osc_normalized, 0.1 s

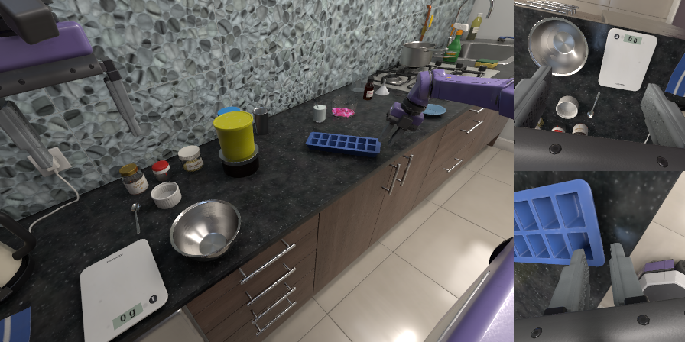R 506 -656 72, 30 19 -93, -80 -49 -36, 25. L 488 133 413, 0 0 -100, 0 100 0, 94. Camera 142 97 542, 69 -40 -61, -57 -82 -11

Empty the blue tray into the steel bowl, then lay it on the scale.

[0.015, 0.011, -0.038, 0.000, 0.000, 0.000, 0.47, 0.000, 0.000, 0.000, 0.000, 0.000, 0.000, -1.00]
